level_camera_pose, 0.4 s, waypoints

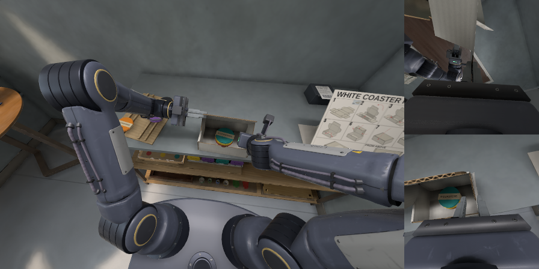R 195 497 340, 15 70 70, 97 5 -25, 25. L 8 420 393, 98 0 -18, 14 -63 76, 2. Base. Head 7 54. Camera 636, 0 81 58, 100 0 0
R549624335515570570597505475025 L502605348598500482514437576002 B500500500 E500500

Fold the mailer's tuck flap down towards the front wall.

R564617328512582555597502475025 L501608346598499482510418556000 E501500
